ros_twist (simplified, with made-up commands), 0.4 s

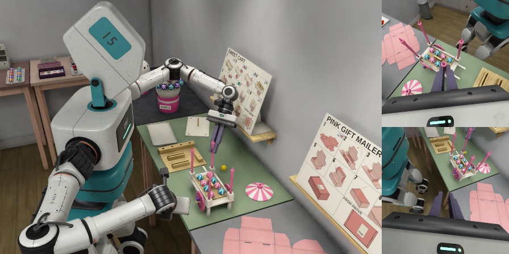R 345 -201 212, 3 65 -76, 100 -4 0, 20. L 459 198 184, -23 -57 -79, -92 38 0, 7. Base. Camera 481 -1050 1054, -8 85 -52, 99 10 1

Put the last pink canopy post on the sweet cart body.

right_twist: {linear: {x: 0.000, y: 0.000, z: 0.000}, angular: {x: 0.00, y: 0.00, z: 0.00}}
right_gripper: {position: 0.020}
left_twist: {linear: {x: 0.000, y: 0.002, z: -0.011}, angular: {x: 0.00, y: 0.00, z: 0.00}}
left_gripper: {position: 0.000}
cmd_vel: {linear: {x: 0.000, y: 0.000}, angular: {z: 0.000}}
